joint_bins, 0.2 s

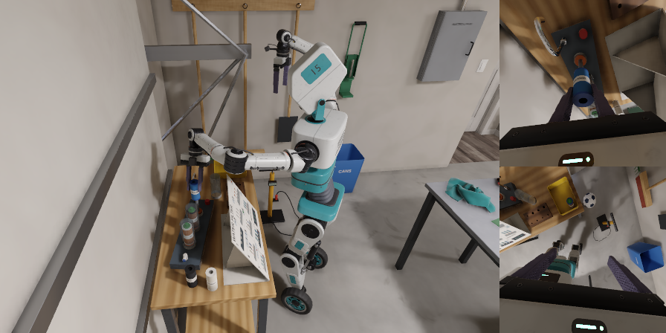R joints 162 30 -117 80 -33 115 -132, 329 -188 541, 0 0 -100, 0 -100 0, 128. L joints 110 50 -111 81 -93 102 -48, 502 435 212, -10 36 -93, -97 -26 0, 42. Torso joints 392. Base. Camera -220 1298 1105, 36 -74 -57, -89 -45 1

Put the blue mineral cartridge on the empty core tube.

128 128 128 128 128 128 128 255 121 129 127 129 125 121 131 63 128 128 128 128
